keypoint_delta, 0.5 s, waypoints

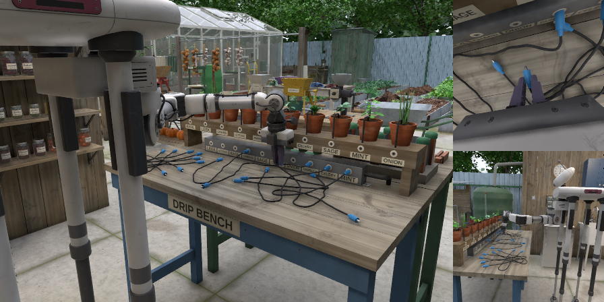R 185 370 1232, 9 99 10, 75 0 -66, 12. Base. Camera 438, 0 26 97, 100 1 0

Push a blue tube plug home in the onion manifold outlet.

R486508491558476548540476564 B500500500
